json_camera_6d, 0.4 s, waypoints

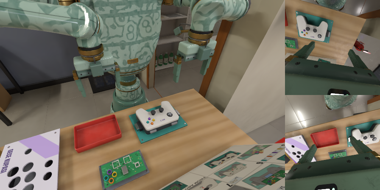R -145 -23 484, 1 76 65, 92 -26 28, 110. L 174 -74 500, 1 76 65, 92 -26 29, 110. Base. Camera 1302, -2 -76 -65
{"right": {"position": [-0.145, -0.023, 0.484], "rotation": [-0.385, -0.595, 0.706, 0.923, -0.260, 0.284], "gripper": 0.110}, "left": {"position": [0.174, -0.074, 0.500], "rotation": [-0.386, -0.594, 0.706, 0.922, -0.260, 0.285], "gripper": 0.110}, "base": [0.000, 0.000, 0.000]}

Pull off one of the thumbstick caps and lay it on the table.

{"right": {"position": [-0.145, -0.023, 0.484], "rotation": [-0.385, -0.594, 0.706, 0.923, -0.260, 0.284], "gripper": 0.110}, "left": {"position": [0.173, -0.075, 0.500], "rotation": [-0.386, -0.594, 0.706, 0.922, -0.261, 0.285], "gripper": 0.110}, "base": [0.034, -0.002, 0.000]}
